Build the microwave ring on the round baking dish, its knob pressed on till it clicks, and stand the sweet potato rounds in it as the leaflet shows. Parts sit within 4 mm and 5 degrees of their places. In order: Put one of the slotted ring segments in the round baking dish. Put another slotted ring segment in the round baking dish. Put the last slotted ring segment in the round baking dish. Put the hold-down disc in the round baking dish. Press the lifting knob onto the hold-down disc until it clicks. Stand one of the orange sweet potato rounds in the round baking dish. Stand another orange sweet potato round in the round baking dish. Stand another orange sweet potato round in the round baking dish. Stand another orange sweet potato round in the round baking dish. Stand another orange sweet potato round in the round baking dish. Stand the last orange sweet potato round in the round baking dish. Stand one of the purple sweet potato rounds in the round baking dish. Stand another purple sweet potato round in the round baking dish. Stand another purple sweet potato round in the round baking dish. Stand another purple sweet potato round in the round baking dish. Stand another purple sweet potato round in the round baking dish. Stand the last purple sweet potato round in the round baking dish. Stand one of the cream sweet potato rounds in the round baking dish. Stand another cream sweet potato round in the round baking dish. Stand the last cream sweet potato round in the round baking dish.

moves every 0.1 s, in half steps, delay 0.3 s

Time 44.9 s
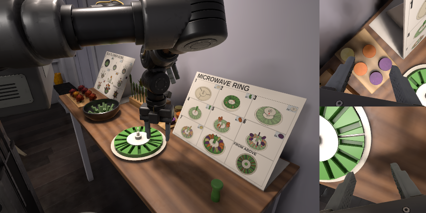C526 R500602396500600500597500475059e521503347 L520573474532594488466500406059e446497512

R575492421e491484418
R576494418e487490419
R577498417e485494425
R576502418
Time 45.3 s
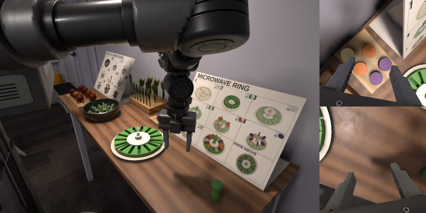C526 R516601378500600500597500475059e521500326 L520573474532594489466500406059e446497512

R573506422
R553522445
R531534467
R512526488
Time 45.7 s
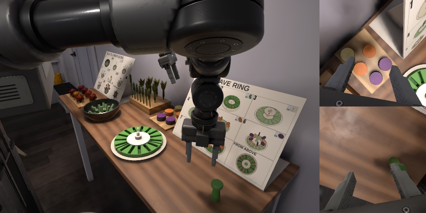C526 R532600361500600500597501475059e518499310 L520572474532594489466500406059e446497512

hold
hold
hold
hold
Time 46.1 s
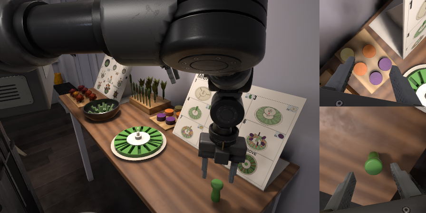C526 R540605352499600500597501475059e517502306 L520573474532594489466500406059e446497512

R500500500
R500510500500502500500
R502528499
R502542499
